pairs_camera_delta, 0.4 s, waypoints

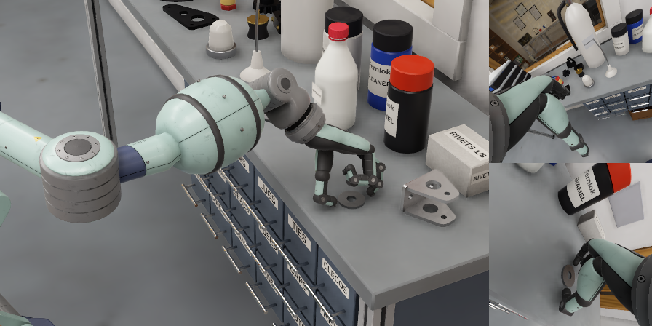R 168 59 1258, 19 97 15, 93 -23 30, 34, tips 15 13 110, 15 80 111, 7 44 69, -10 41 63. L -287 -358 1467, 2 83 56, -75 39 -54, 96, tips 15 12 123, 21 -106 124, 4 -106 125, -13 -107 122. Camera 763, -2 -83 -56

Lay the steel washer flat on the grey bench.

R: position x=+0 y=-3 z=-3 rotation rx=+0.0 ry=+0.0 rz=+0.0 grip=+1 thumb thumb_x=+0 thumb_y=-1 thumb_z=+1 index index_x=+0 index_y=+1 index_z=+1 middle middle_x=+0 middle_y=+0 middle_z=+4 ring ring_x=+0 ring_y=-1 ring_z=+2 | L: position x=+0 y=+0 z=+0
